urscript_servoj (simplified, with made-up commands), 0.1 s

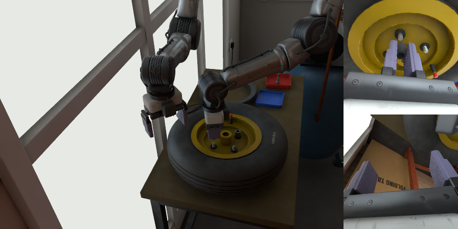R joints 21 4 -7 83 6 -103 -38, 522 -220 264, 0 0 -100, -70 71 0, 94. L joints 26 -10 -62 56 19 -78 167, 389 -118 145, 0 -1 -100, -94 -33 0, 16. Torso joints 657. Camera 1198 94 837, -74 -32 -59, -33 94 -10
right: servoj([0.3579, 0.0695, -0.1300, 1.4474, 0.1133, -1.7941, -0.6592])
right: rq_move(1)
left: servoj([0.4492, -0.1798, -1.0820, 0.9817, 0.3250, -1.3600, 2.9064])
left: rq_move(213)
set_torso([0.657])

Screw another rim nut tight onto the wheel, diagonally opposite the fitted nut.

left: servoj([0.4514, -0.1845, -1.0813, 0.9668, 0.3251, -1.3504, 2.9014])
left: rq_move(254)
